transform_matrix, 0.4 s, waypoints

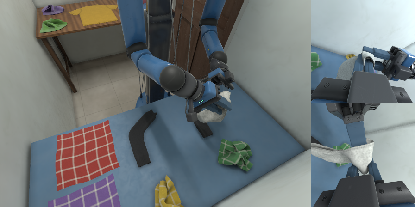R 529 -35 1021, 41 75 -52, 31 43 85, 28. L 505 -15 1020, 86 -51 -7, -37 -70 61, 6. Base. Camera 718 -380 1444, -55 25 -79, 39 92 2
right matrix: -0.858 0.315 0.405 0.529 0.509 0.425 0.748 -0.035 0.063 0.849 -0.525 1.021; gripper: 0.028
left matrix: 0.359 -0.368 0.858 0.505 0.501 -0.700 -0.509 -0.015 0.788 0.613 -0.067 1.020; gripper: 0.006
base: 0.000 0.000 0.000

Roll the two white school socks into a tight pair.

right matrix: -0.863 0.311 0.399 0.528 0.502 0.428 0.752 -0.035 0.063 0.849 -0.525 1.020; gripper: 0.025
left matrix: 0.354 -0.368 0.860 0.507 0.504 -0.699 -0.507 -0.015 0.788 0.613 -0.062 1.022; gripper: 0.000
base: 0.000 0.000 -0.001
